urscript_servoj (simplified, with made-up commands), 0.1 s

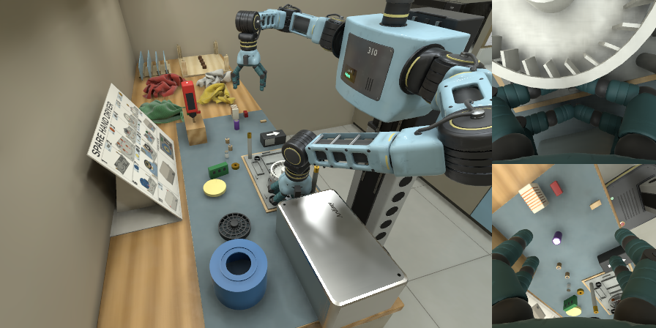R joints 102 80 -92 126 -82 97 77, 374 -307 1044, 0 0 -100, -86 51 0, 90, tips 18 -53 131, 19 53 131, -19 53 131, -19 -53 131. L joints 96 55 -119 116 -91 61 -138, 400 182 874, -3 -15 -99, -96 28 -1, 10, tips 19 8 109, 19 -19 108, -19 -6 108, -19 6 108. Torso joints 721. Base. Camera 655 659 1440, -20 -76 -62, -96 28 -3
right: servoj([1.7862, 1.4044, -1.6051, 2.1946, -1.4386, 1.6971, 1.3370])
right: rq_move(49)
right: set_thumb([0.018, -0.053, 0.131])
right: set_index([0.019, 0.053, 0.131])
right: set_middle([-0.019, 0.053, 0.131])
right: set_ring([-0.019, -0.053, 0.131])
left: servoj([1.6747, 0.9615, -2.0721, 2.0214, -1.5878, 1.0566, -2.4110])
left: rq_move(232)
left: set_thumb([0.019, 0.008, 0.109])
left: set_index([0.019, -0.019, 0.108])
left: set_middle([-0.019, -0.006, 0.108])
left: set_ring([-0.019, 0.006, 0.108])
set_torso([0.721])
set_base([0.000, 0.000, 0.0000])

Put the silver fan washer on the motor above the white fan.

right: rq_move(48)
right: set_thumb([0.018, -0.054, 0.131])
right: set_index([0.019, 0.054, 0.131])
right: set_ring([-0.019, -0.054, 0.131])
left: servoj([1.6764, 0.9590, -2.0714, 2.0210, -1.5858, 1.0609, -2.4102])
left: rq_move(255)
left: set_thumb([0.019, 0.003, 0.106])
left: set_index([0.019, -0.012, 0.105])
left: set_middle([-0.019, -0.002, 0.105])
left: set_ring([-0.019, 0.002, 0.105])
